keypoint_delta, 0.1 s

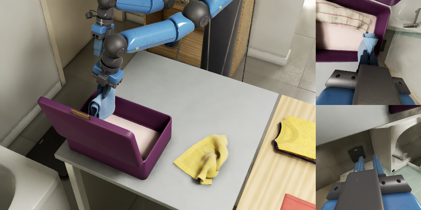R -248 1098 1307, -19 92 -33, -46 -38 -80, 28. L -199 1026 995, -28 96 -1, -86 -24 45, 10. Base. Camera 1225, 0 74 67, 100 0 0

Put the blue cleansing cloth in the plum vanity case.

R500521500 L500520500503500498496498502 B500500500
